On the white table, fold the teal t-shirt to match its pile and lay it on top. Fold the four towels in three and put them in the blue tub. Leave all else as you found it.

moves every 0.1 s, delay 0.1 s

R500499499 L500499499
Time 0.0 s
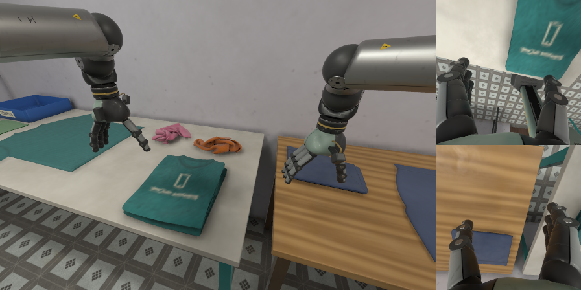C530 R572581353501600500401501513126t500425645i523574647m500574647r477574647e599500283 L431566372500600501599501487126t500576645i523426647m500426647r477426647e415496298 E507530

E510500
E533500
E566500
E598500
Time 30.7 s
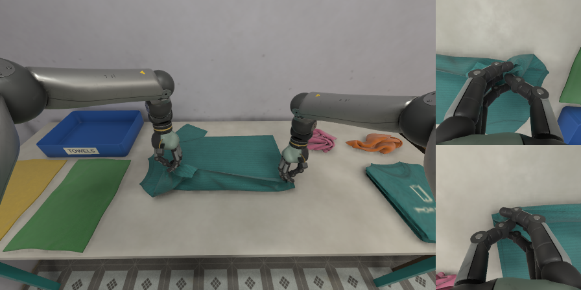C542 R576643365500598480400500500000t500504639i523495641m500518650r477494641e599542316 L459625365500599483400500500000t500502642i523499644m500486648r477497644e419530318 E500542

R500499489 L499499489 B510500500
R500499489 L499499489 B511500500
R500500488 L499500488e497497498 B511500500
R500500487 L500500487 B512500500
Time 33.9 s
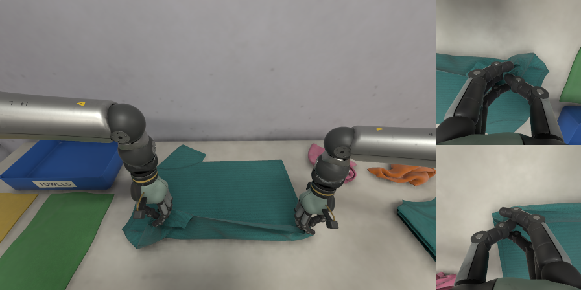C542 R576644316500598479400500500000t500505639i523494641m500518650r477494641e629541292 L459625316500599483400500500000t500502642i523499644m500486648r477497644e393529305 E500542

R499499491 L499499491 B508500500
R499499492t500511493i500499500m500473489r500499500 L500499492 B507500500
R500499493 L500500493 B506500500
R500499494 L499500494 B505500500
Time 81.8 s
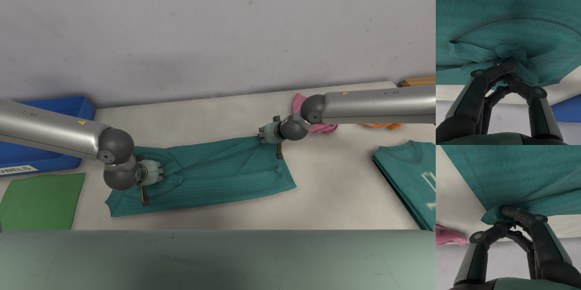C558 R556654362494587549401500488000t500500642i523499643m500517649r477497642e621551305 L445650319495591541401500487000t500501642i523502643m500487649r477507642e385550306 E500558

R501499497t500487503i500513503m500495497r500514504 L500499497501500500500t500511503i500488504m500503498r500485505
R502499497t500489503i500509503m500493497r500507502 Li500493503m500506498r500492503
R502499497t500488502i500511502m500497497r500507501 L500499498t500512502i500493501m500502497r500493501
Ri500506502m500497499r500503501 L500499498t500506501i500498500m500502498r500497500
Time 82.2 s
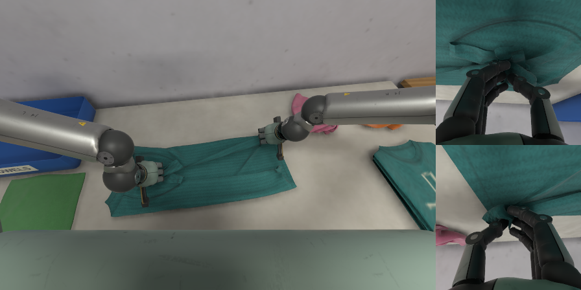C558 R556654361494587549401500488005t500488645i523510646m500512647r477509646e622551304 L445650319495591542401500487001t500510645i523493647m500491647r477493647e386551306 E500558

R501499498i500505500m500502499r500505500 L500500498t500505500i500495500m500496500r500495500
R501499497t500499500i500501500m500502500r500503500 L500500498t500500499i500498500m500497501r500497500
R501499497t500498500i500503500m500506501r500506500 L500499497t500503500i500494500m500494501r500495500
R501499497t500500499i500501500m500504501r500503500 Lt500501500i500497500m500497500r500498500
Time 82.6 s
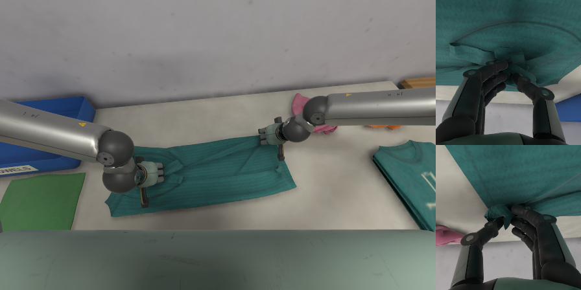C558 R557654360494587549401500488012t500482645i523515647m500512646r477514646e623551304 L445650318495591542401500487008t500514645i523489647m500489646r477488646e386551306 E500558

R501499497t500496500i500505500m500506501r500505500 Lt500504500i500495500m500495500r500495500
R501499497t500499500i500501500m500502500r500501500 L500500498t500501500i500498500m500498500r500498500
R501499497t500496500i500504500m500505500r500504500 Lt500504500i500495500m500495500r500495500
R501498497t500499500i500501500m500502500r500501500 L500498498t500502500i500498500m500498500r500498500
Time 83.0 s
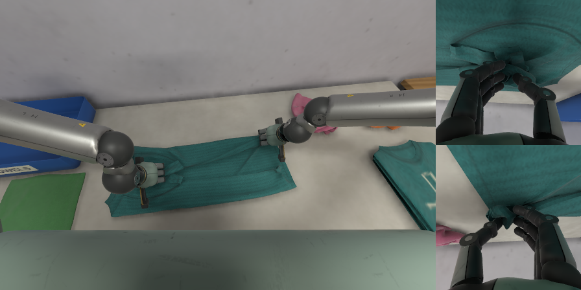C558 R557653359494587549401500488019t500481645i523518647m500517647r477518647e623551303 L445651318495591542401500487015t500517645i523485647m500485647r477485646e386551306 E500558

R501494497497499500500t500496500i500505500m500505500r500505500 L501492498497500500500t500505500i500495500m500495500r500495500
R502489497494500500500t500499500i500501500m500501500r500501500 L501487499495500500500t500502500i500499500m500499500r500499500
R504485497493500499500t500496500i500504500m500504500r500504500 L501483502494500499500t500505500i500496500m500496500r500496500e494481494
R506483497492500498500t500499500i500501500m500501500r500501500 L501481506493500499500t500502500i500499500m500499500r500499500
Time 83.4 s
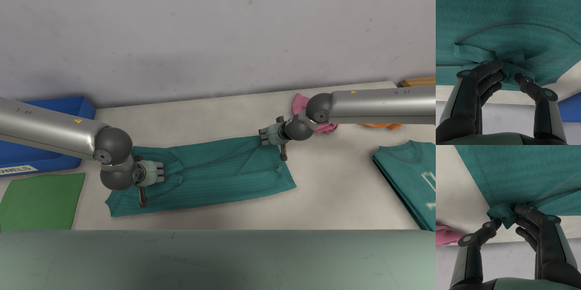C558 R558651358494589544401500487025t500478645i523521647m500521647r477521647e623547303 L445647318495593537401500487022t500520645i523481647m500481647r477481646e384546305 E500558

R509482496492500499500t500495500i500504500m500504500r500504500 L501480509493500499500t500505500i500495500m500495500r500495500
R511482496492500499500t500499500i500501500m500501500r500501500 L501479512494500499500t500501500i500498500m500498500r500498500
R513482496492500499500t500496500i500504500m500504500r500504500e501484497 L501479515494500499500t500504500i500495500m500495500r500495500
R515482497492500499500t500499500i500501500m500501500r500501500 L502480518494500499500t500501500i500499500m500499500r500499500
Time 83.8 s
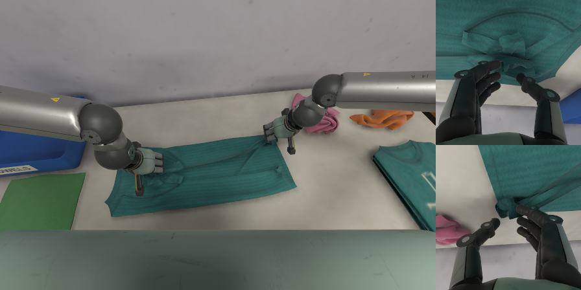C558 R562643357495594534401500487030t500475645i523523647m500523647r477523647e625541301 L446638322497596528401500487028t500524645i523478647m500478647r477478647e382538301 E500558

R517483497492500499500t500496500i500504500m500504500r500504500 L502481520494500499500t500505500i500496500m500496500r500496500
R518484497492500499500t500499500i500501500m500501500r500501500 L502481521493500499500t500502500i500499500m500499500r500499500
R518484497493500498500t500496500i500504500m500504500r500504500 L502482521493500499500t500505500i500496500m500496500r500496500
R518485498493500498500t500499500i500501500m500501500r500501500 L502483521494500499500t500501500i500499500m500499500r500499500e509487505
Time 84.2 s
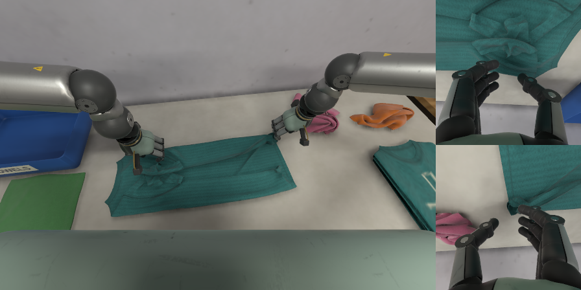C558 R570636355497597522401500487035t500473645i523526647m500526647r477526647e627537298 L447630331498598518401500487034t500527645i523475647m500475647r477475647e382533301 E500558

R518487498492500499500t500496500i500504500m500504500r500504500 L501485520494500500500t500504500i500496500m500496500r500496500e510482506
R518488498492500499500t500499500i500501500m500501500r500501500 L501486520494500499500t500501500i500499500m500499500r500499500e512482506
R517489498492500499500t500496500i500504500m500504500r500504500 L502487519494500499500t500504500i500496500m500495500r500495500e512487507
R515490499493500499500t500499500i500500499m500501500r500501500 L501488517494500499500t500501500i500499500m500499500r500499500
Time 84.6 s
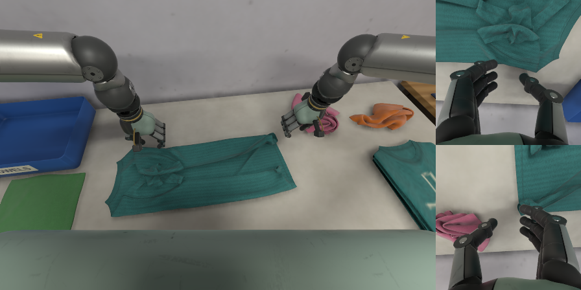C558 R578631354498599511401500487041t500470645i523529647m500529647r477529647e627534297 L447624340499600509401500487040t500529645i523472647m500472647r477472647e387527303 E500558

R513492499493500498500t500496500i500504500m500503500r500504500 L501490515494500499500t500504500i500496500m500496500r500496500
R510493499493500498500t500493500i500506500m500506500r500506500 L500492512495500499500t500507500i500493500m500494500r500494500
R505495499495500499500 L500496506497500500500
hold
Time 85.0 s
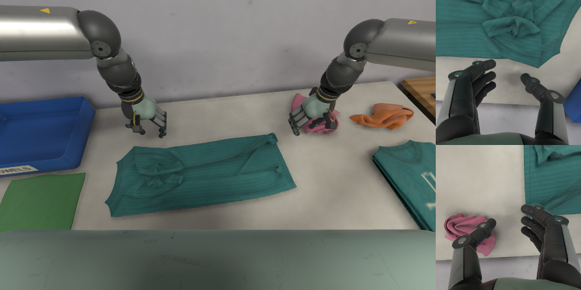C558 R583628354500600501401500487049t500466645i523533647m500533647r477533647e625532298 L448620346500600501401500487049t500534645i523467647m500467647r477467647e390525305 E500558

hold
hold
L499499499m500499500r500499500
hold
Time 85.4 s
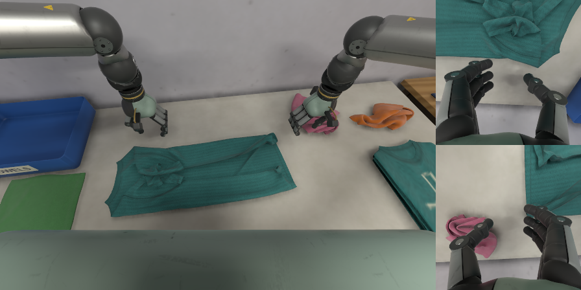C558 R583628354500600500401500487055t500463645i523535647m500536647r477536647e625532299 L448620346500600500401500487055t500537645i523464647m500465647r477465647e391525306 E500558

B500498495
B497494482
B494489464
B492484450
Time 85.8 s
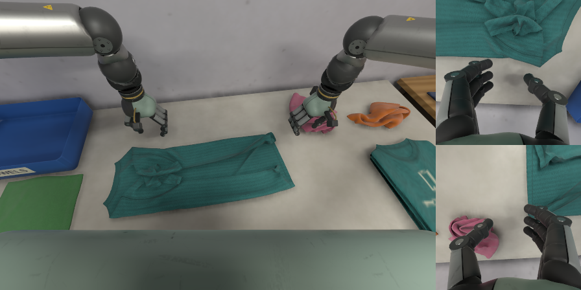C558 R584628354501600499401501487055t500463645i523535647m500536647r477536647e628532295 L448621346500600500401500487055t500537645i523464647m500464647r477464647e394525306 E500558

B491481442
B490481443
B492484450
B494489464
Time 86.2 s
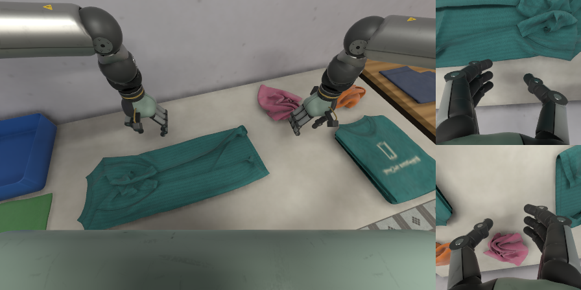C558 R583628354500600500401500487055t500463645i523535647m500536647r477536647e626532296 L448620346500600500401500487055t500537645i523464647m500464647r477464647e391525307 E500558

B497495482
hold
hold
hold
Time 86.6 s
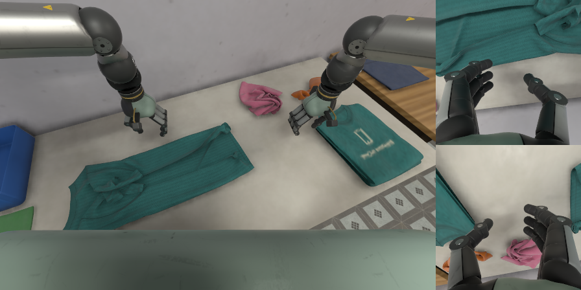C558 R583628354500600500401500487055t500463645i523535647m500536647r477536647e624532299 L447620347500600500401500487055t500537645i523464647m500464647r477464647e390525306 E500558

hold
L503498498500500500500
hold
hold
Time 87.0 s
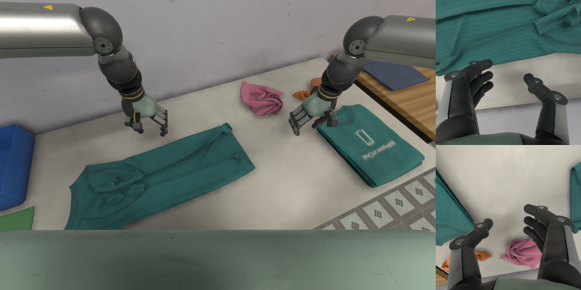C558 R583628354500600500401500487055t500463645i523535647m500536647r477536647e624532299 L448620346500600500401500487055t500537645i523464647m500464647r477464647e390525306 E500558

hold
R496499498500499500500 L503499501500508500500e506494503
R494500496 L508499503500515500500e513487505
R492500495500499500500 L511499505500518500500e515489507
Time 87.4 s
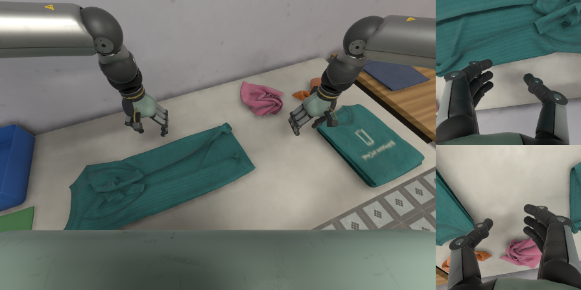C558 R582628354500600500401500486055t500463645i523535647m500536647r477536647e625532299 L449620347500600500400500495055t500537645i523464647m500464647r477464647e393522307 E500558

R492500495500498500500 L511499505500518500500e513495508
R491499495 L511499505500518500500e514497509
R489500494500499500500t500501500m500499500r500499500 L512499506500518500500t500499500i500501500m500501500r500501500e513496508
R489500494500498500500 L513499507501518499500
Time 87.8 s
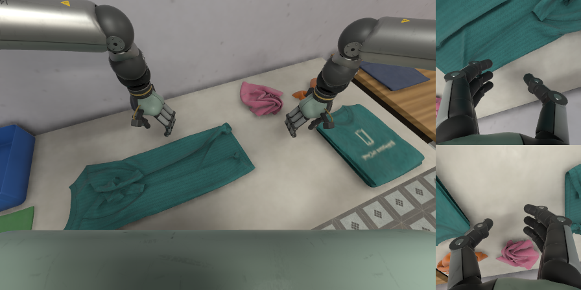C558 R578628352500600500401500484055t500463645i523535647m500536647r477536647e623532300 L454620350500600500403500522055t500537645i523464647m500464647r477464647e399520310 E500558

R489500494 L514499507501518499500
R488501493500499500500 L515499507500518500500
R487501493500498500500i500499500 L516499507500518500500
R487501494 L517500508500518500500
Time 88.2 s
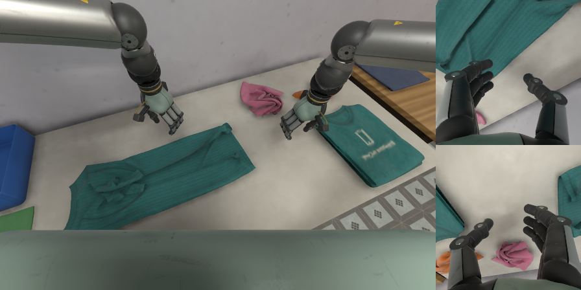C558 R573629350500600500402500482054t500463645i523535647m500535647r477535647e622532302 L461620353500600500412500548054t500537645i523465647m500465647r477465647e405519313 E500558

R487501494500498500500 L517501508500517500500
R486501493 L517501508500518500500
R486501492500499500500t500501500 L517501509501518499500
R485502492500498500500m500499500r500499500 L518501509501518499500t500499500i500501500m500501500r500501500e522497507
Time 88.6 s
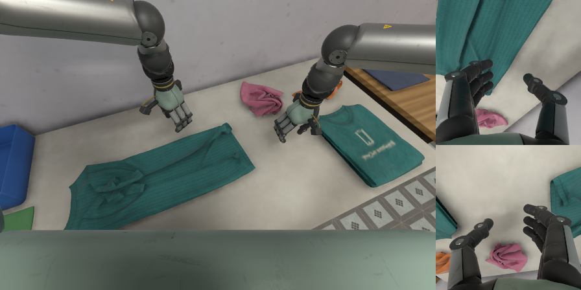C558 R567630347500600500402500479054t500463645i523535647m500535647r477535647e620532304 L468621357500600500429500570054t500537645i523465647m500465647r477465647e413519317 E500558

R485502493 L519501508500518500500
R485502493500498500500 L519501509500518500500
R485503492 L519503509500517500500
R485503492500499500500i500499500m500499500r500499500 L519503509501518500500t500499500i500501500m500501500r500501500
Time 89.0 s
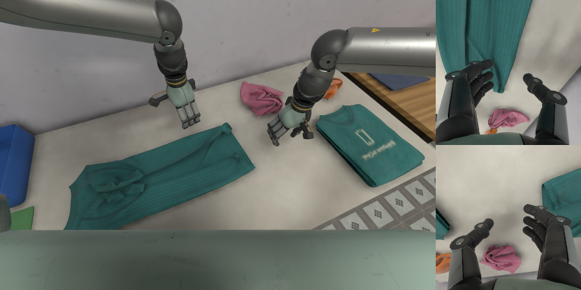C558 R561631344501600500403500477053t500464645i523535647m500535647r477534647e617533306 L477621362500600500451500587053t500536645i523465647m500466647r477466647e424518320 E500558

R485503492500499500500e492499507 L519503509501518499500
R485504492500498500500e490499508 L519504509500518499500
R484504493500498500500 L519505508500518500500
R485505493t500501500i500499500m500499500 L519505508501517500500i500501500
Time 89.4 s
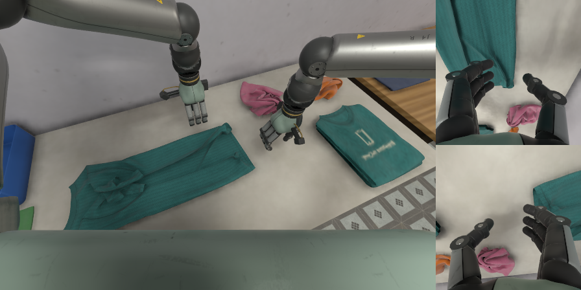C558 R555633341501600500403501475052t500464645i523534647m500534647r477534647e613533310 L486624366500600499476501597052t500536645i523466647m500466647r477466647e434519322 E500558

R485505492500498500500 L519506508501517500500
R486506492 L518507508500518500500
R486506493501499500500 L518508507500518499500
R486507494501498500500t500501500r500499500 L517508507500518499500t500499500m500501500r500501500
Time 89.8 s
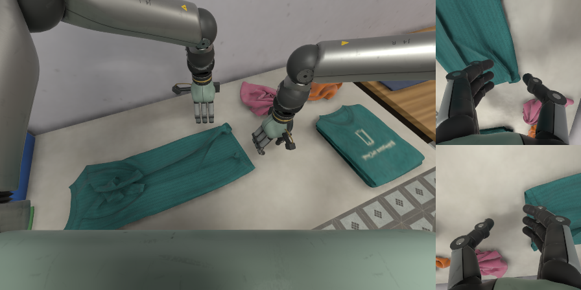C558 R548636339501600500404501472051t500464645i523534647m500533647r477534647e609535313 L494627370500600500503500600052t500536645i523467647m500466647r477466647e444521324 E500558

R486507493 L516509506501518500500e520514504
R487507494500499501500 L516510505501518500500
R487508494500498501500 L515512505500518499500
R489508494500498500500t500501500i500499500m500499500r500499500 L514512504500518500500t500499500i500501500m500501500r500501500e519515502
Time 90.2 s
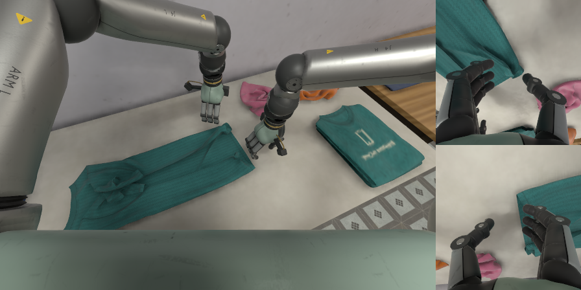C558 R543639337500600500405500470051t500465645i523534647m500533647r477533647e605537315 L502631373500600500530500595051t500535645i523467647m500467647r477467647e453526325 E500558

R490508494 L513512504501518500500e517517502
R490509495500499500500 L511513503501518500500e515518502
R491510495500498500500 L510513502500517500500e513520502
R491509496500498500500t500501500i500499500m500499500r500499500 L509514501500517499500t500499500i500501500m500501500r500501500e512520502
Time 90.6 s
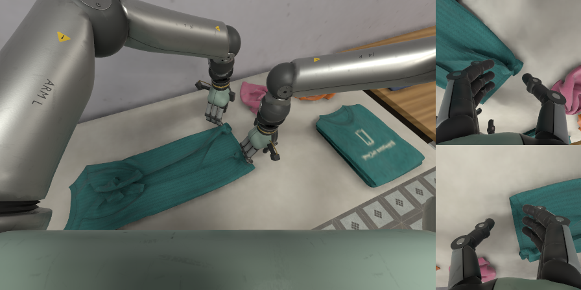C558 R539644335500600500405500468049t500465645i523533647m500533647r477533647e601540318 L507637375500600500555500583050t500535645i523467647m500467647r477467647e459533325 E500558

R492509497 L508514500500518499500e510518501
R494509496500499500500 L506513500501518500500e510515500
R495509496500498500500t500502500 L505513499501518500500e509516500
R495508497500498500500i500499500m500499500 L504512498500518500500t500499500i500501500m500501500r500501500e508515500
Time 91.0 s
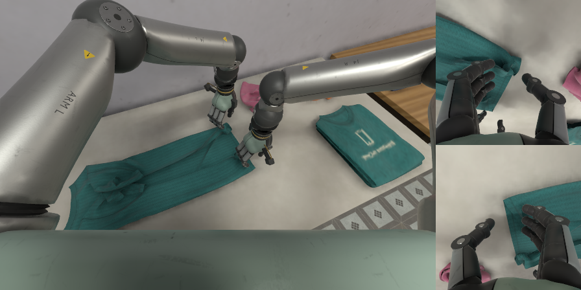C558 R536648333500600500406500466048t500466645i523532647m500532647r477532647e599543319 L511643375500600500575500566048t500534645i523468647m500468647r477468647e463540326 E500558

R495508498500498500500 L503511498500518500500e506515501
R496507498 L502510498500518500500e506515500
R497506498501499500500 L502509498500517499500e505512499
R498503498 L501506498500510499500e503508500
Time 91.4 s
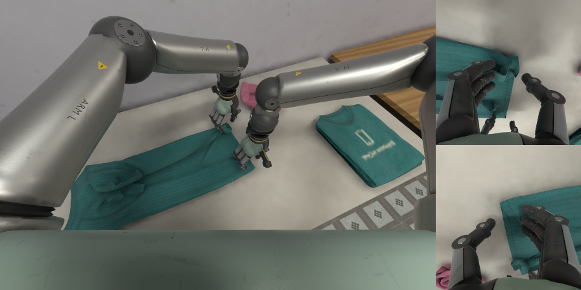C558 R534651333500600500407500464046t500467645i523532647m500531647r477532647e597545320 L513649375500600500591500542047t500534645i523469647m500469647r477469647e464545326 E500558

R499500499 L499500499501503500500
hold
hold
L499499499
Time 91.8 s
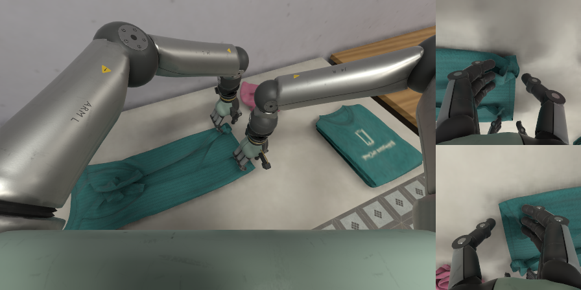C558 R534652333500600500407500463046t500467645i523532647m500531647r477532647e597545321 L513650375500600500593500537047t500533645i523469647m500469647r477469647e464545326 E500558

hold
R499499499
hold
R499501499 L499501499
R498503499 L499504499
R498505499 L498507498
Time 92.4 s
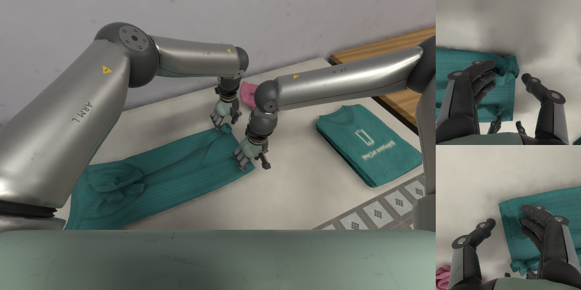C558 R534653333500600500407500463046t500467645i523532647m500531647r477532647e596546321 L513651375500600500593500537047t500533645i523469647m500469647r477469647e465546326 E500558

R498506498 L498509498
R497507498 L498510498e502515501
R497507498 L498509498e501516501
R497507499 L498509498
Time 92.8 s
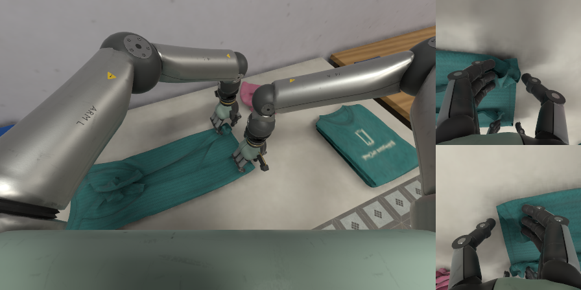C558 R533656332500600500407500463046t500467645i523532647m500531647r477532647e595548321 L513655375500600500593500537047t500533645i523469647m500469647r477469647e464550326 E500558

R497506499 L498509499
R498505498 L498508498
R498505498 L499507498
L499507499m500499500
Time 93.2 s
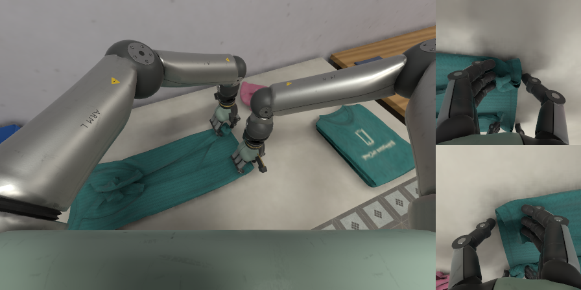C558 R532658333500600501407500463045t500467645i523530647m500530646r477530646e595549322 L512658375500600500593500537046t500533645i523469647m500470646r477470646e465552326 E500558

Ri500501500
Ri500502500m500502500 Lr500499501
R500504499m500503500 Lm500498501r500498501
hold
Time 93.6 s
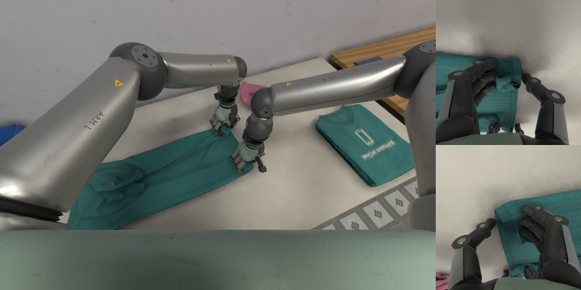C557 R532658333499600501407499463044t500467645i523530646m500530646r477530646e595550322 L512658376499600500593501537046t500533645i523469647m500470646r477469646e466553326 E500558

Rt500502500i500500501m500501501r500500501 Lt500498500i500502500m500499501r500500501
R499503499t500504499m500500501r500499501 L499506498t500497500m500500501
Rt500509498i500497500m500497500r500496500 L498506498t500489498i500505499m500504500r500504500
R498503499t500503500i500499501m500499501r500499501e494499503 L498506498t500481494i500510498m500509499r500509499
Rt500506499i500498500m500498500r500498500 L498506498t500474491i500514497m500513498r500513498
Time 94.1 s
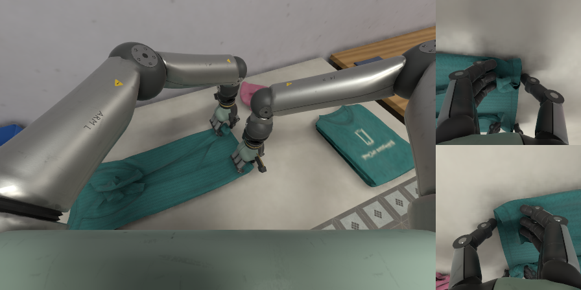C557 R532658333499600500407499463036t500473644i523527646m500527646r477527646e594549323 L512658375499600500593501537035t500525644i523473646m500473645r477472645e466553326 E500558

R499503499t500514496i500493499m500493499r500493499 L498505498t500478492i500513497m500513498r500513498
R499503499500500499500t500523491i500488497m500489497r500488497 Li500510498m500510499r500511499
R499503499t500523491i500487497m500487497r500487497 L499504499t500494499i500507499m500507500
R499503499t500517493i500489498m500489498r500489498 Lt500501503i500503501m500503501r500504501
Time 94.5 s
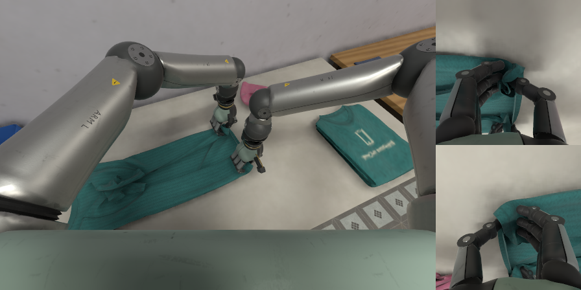C558 R531659332499600500407499463010t500490639i523518644m500518644r477518644e594549323 L511658375499600500593501537005t500507637i523486643m500484643r477485643e465553326 E500558

R499502498t500509498i500493499r500492499 L499503498t500505505i500500502m500501502r500501502
R499501498t500503501i500495500m500495500r500495500 L499504498t500505504
Rt500500502i500497501m500496501r500498501 L499504498
R499501499t500499502 L499504498i500500501
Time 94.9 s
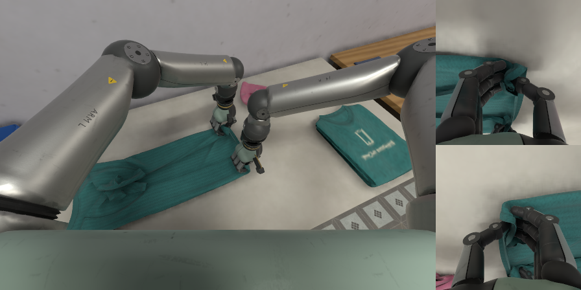C558 R530659332500600501407500463002t500494639i523513644m500514644r477512643e593549323 L511658375500600500593500537007t500511642i523487645m500486644r477486644e463552327 E500558

R499502498r500499501 L498504498t500501501
R498502498t500501501i500498500m500497500r500498501 L498504498t500499500i500501500m500500501r500500501
Rt500504499i500497499m500496499r500497500 L498504498t500493497i500504499m500503500r500503500
R498502498t500506498i500496499m500495498r500496499 L497504497t500487494i500507497m500506499r500506499
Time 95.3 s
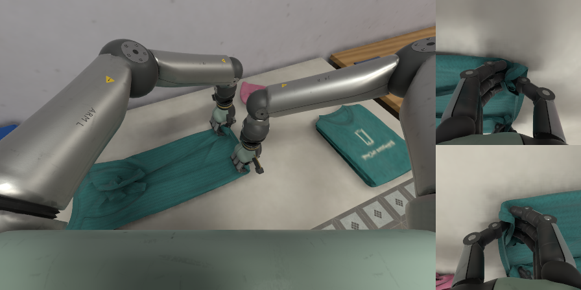C558 R530659332500600501407500463001t500493640i523511644m500512645r477510644e592549323 L510658374500600500593500537006t500511642i523488645m500488644r477488644e462552327 E500558

Rt500511495i500493498m500492497r500494498 Lt500484492i500509497m500508498r500508498
R498503498t500512494i500493498m500491497r500493498 L498504498t500485492i500508497m500508498r500507498
R498502498t500513494i500493498m500490497 L498504498t500485492m500509498r500506498
R498502498m500489497r500494498 L497504497i500504499r500505499
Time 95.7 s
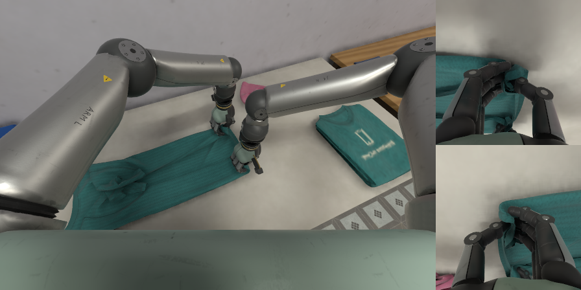C558 R529659332500600501407500463000t500495640i523508644m500513645r477506643e591549323 L509658374500600500593500537001t500507641i523496642m500488644r477493643e461552327 E500558

R497503498t500513493i500494498 Lr500505499
Rt500513493m500488496 L496504497m500510498
R498502498
Rt500514493i500495498 Lt500485492r500505499
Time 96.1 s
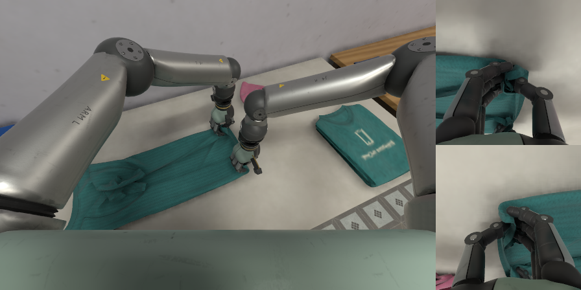C558 R528659332500600501407500463000t500495640i523506643m500513645r477505643e591550324 L509658374500600500593500537001t500507641i523498642m500489644r477494643e460551327 E500558

Lt500484492
Rr500496498
Ri500495498m500487496 Li500502500m500510497
Rr500495499 Lm500511497r500505498
Lt500484491
Li500502499
Rt500514492i500495498 L498504498t500483491
R499498498r500496498 L497499498
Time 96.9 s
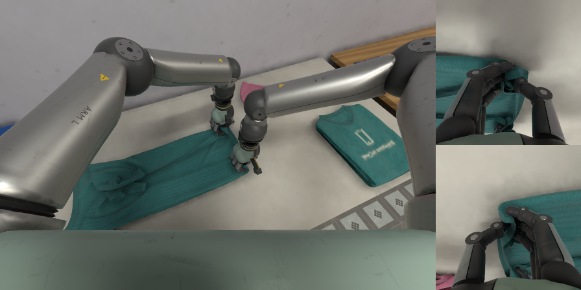C558 R528658331500600501407500463000t500495640i523505643m500513646r477504643e591550324 L509658374500600500593500537001t500507642i523499642m500488644r477495643e460551327 E500558

R497491497 L495493497
R495485497m500486495r500496498 L494487496m500512496r500506498
R493481497t500513493i500496499 L494481496i500502500m500513496
R492479495t500513493 L493478496m500514495
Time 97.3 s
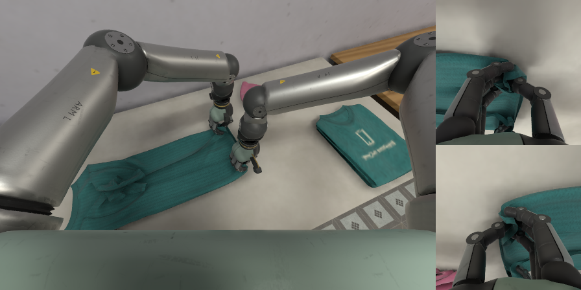C558 R527653330500600500407500463000t500497640i523501642m500514647r477501642e591546323 L507653372500600500593500537000t500504641i523500642m500486646r477497643e457547327 E500558

R492478495m500484494 L491478496m500515495
R490477495r500498499e493485501 L490477495t500485492i500502499r500504498
R489476495t500514492i500498499r500497499e491483501 L490476495m500516495
R487475495m500483494 L488476494i500502499
